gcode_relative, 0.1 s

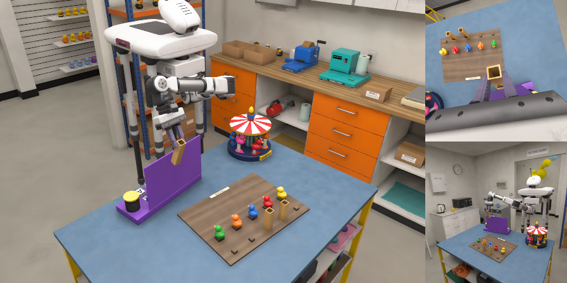R 659 -429 1205, 45 0 -89, 1 -100 0, 25. Base. Camera 1500 -1070 1846, -61 60 -52, 70 72 0

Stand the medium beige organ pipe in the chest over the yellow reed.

G91 G1 X-26.2 Y5.6 Z5.0 A0.2 B-1.4 C0.8 S18.5
